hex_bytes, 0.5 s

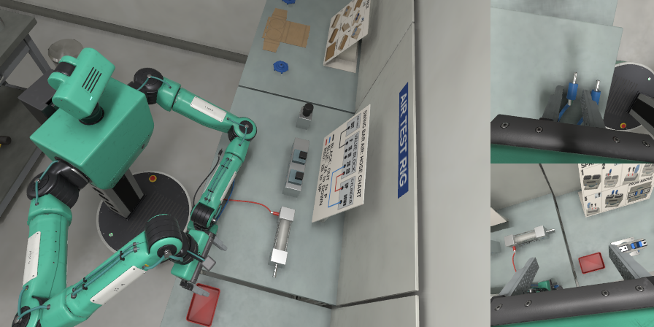R -20 855 134, 50 85 -18, -35 0 -94, 110. L -80 1298 321, -5 98 -17, -96 0 28, 29. Base. Camera 2177, 7 89 46, 100 -7 0

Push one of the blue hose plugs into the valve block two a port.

8008008008008008000007E48068B0800800800BD5800800800
